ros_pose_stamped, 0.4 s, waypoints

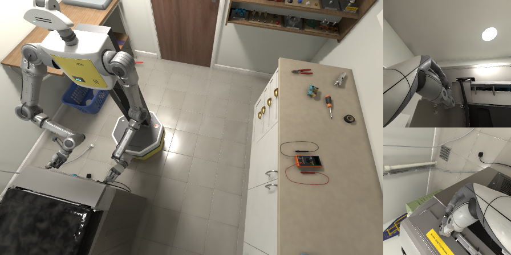R 621 -216 -12, 93 -35 9, -7 -41 -91, 5, tips 17 35 123, 18 66 124, 7 47 79, -11 43 71. L 642 170 -10, 93 -35 7, -9 -42 -90, 4, tips 17 -36 122, 18 -66 124, 7 -47 80, -11 -43 71. Base. Camera 708 713 1090, -44 -7 -90, -17 99 1
right_pose: {position: {x: 0.6206, y: -0.2163, z: -0.0117}, orientation: {x: -0.495, y: 0.460, z: -0.680, w: 0.284}}
right_gripper: {position: 0.0048}
right_thumb: {thumb_x: 0.0171, thumb_y: 0.0353, thumb_z: 0.1225}
right_index: {index_x: 0.0183, index_y: 0.0661, index_z: 0.1239}
right_middle: {middle_x: 0.0069, middle_y: 0.0466, middle_z: 0.0794}
right_ring: {ring_x: -0.0111, ring_y: 0.0434, ring_z: 0.0708}
left_pose: {position: {x: 0.6418, y: 0.1700, z: -0.0103}, orientation: {x: -0.499, y: 0.462, z: -0.678, w: 0.277}}
left_gripper: {position: 0.0043}
left_thumb: {thumb_x: 0.0173, thumb_y: -0.0359, thumb_z: 0.1221}
left_index: {index_x: 0.0185, index_y: -0.0659, index_z: 0.1237}
left_middle: {middle_x: 0.0069, middle_y: -0.0470, middle_z: 0.0798}
left_ring: {ring_x: -0.0110, ring_y: -0.0435, ring_z: 0.0713}
base: {forward: 0.0000, left: 0.0000, turn_left: 0.000}

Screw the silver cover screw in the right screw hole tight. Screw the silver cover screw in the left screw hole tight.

right_pose: {position: {x: 0.6216, y: -0.2167, z: -0.0125}, orientation: {x: -0.495, y: 0.461, z: -0.680, w: 0.284}}
right_gripper: {position: 0.0000}
right_thumb: {thumb_x: 0.0183, thumb_y: 0.0418, thumb_z: 0.1226}
right_index: {index_x: 0.0193, index_y: 0.0611, index_z: 0.1239}
right_middle: {middle_x: 0.0068, middle_y: 0.0468, middle_z: 0.0793}
right_ring: {ring_x: -0.0111, ring_y: 0.0435, ring_z: 0.0702}
left_pose: {position: {x: 0.6427, y: 0.1704, z: -0.0107}, orientation: {x: -0.500, y: 0.463, z: -0.678, w: 0.277}}
left_gripper: {position: 0.0000}
left_thumb: {thumb_x: 0.0183, thumb_y: -0.0399, thumb_z: 0.1221}
left_index: {index_x: 0.0195, index_y: -0.0609, index_z: 0.1237}
left_middle: {middle_x: 0.0069, middle_y: -0.0471, middle_z: 0.0791}
left_ring: {ring_x: -0.0110, ring_y: -0.0437, ring_z: 0.0710}
base: {forward: -0.0002, left: -0.0003, turn_left: -0.001}
